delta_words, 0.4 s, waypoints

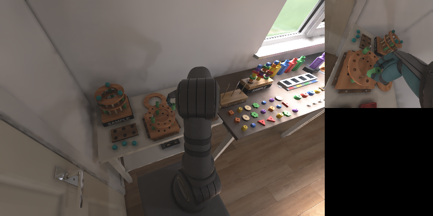R 61 541 477, 0 100 0, -98 0 18, 14, tips 13 25 104, 20 51 105, 5 51 105. Base. Camera 744, 0 76 64, 100 0 0

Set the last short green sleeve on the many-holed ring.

R left 2 down 6 tipaway 2 close 13t500509497i499496499m500495498 B500500500
